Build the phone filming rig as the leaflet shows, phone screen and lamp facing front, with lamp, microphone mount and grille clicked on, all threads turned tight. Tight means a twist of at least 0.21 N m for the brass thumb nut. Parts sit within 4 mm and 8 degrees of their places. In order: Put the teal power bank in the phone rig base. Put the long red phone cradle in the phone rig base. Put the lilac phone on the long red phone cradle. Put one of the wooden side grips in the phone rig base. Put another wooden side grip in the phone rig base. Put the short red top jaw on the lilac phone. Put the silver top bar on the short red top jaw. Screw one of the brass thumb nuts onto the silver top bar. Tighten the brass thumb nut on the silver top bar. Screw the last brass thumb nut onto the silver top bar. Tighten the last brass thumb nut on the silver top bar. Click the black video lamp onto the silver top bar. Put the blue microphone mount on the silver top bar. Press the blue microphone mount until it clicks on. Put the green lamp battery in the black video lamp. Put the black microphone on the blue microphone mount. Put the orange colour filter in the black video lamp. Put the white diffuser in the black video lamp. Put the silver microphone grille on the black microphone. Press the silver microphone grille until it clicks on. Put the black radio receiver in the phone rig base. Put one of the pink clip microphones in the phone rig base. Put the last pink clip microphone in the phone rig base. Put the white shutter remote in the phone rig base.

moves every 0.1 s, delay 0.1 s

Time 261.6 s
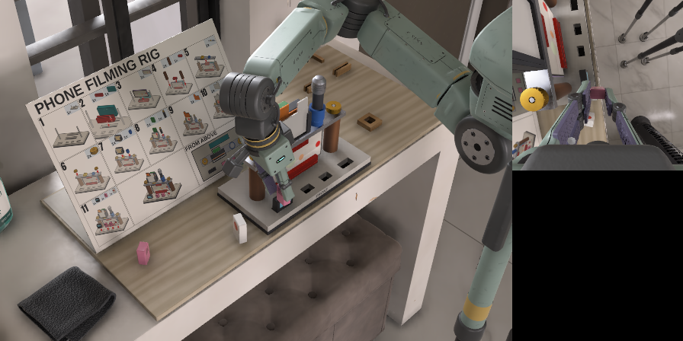C542 R511729491523596518562500421023e544674557

R514499510500464499500e508501508
R513499512500464499500e513496510
R512499514500465499500e518491511
R511499516500464500500e520497515
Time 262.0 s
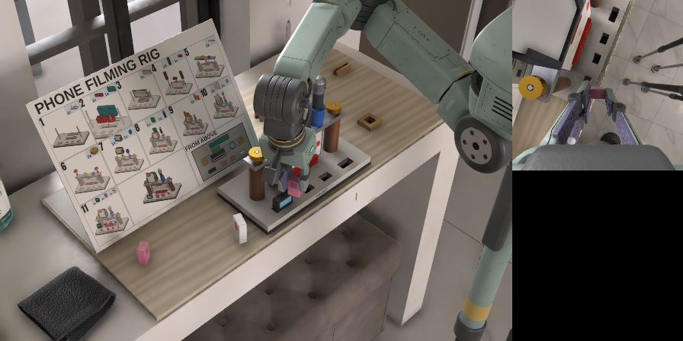C542 R517728495511596527593500462023e548672560

R510500517500464500500e521504518
R509501518500465499500e528497519
R509502518500465499500e530500519
R509502518500466500500
